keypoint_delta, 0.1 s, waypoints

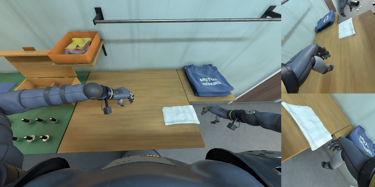R 457 617 236, 0 100 -4, -48 4 88, 55, tips 15 12 124, 21 82 125, 4 82 125, -13 83 121, -28 84 110. L -82 493 282, 9 99 5, -86 10 -49, 31, tips 15 -24 125, 21 -69 126, 4 -70 125, -13 -70 122, -28 -73 110. Base. Head -3 54. Camera 1455, 0 81 58, 100 0 0

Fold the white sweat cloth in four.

R503501497501505513481496511t500499500i500500500m500501500r500500500l500500500 L500500501495501497503500502t500501500i500499500m500499500r500499500l500500500 B500500500 E500500
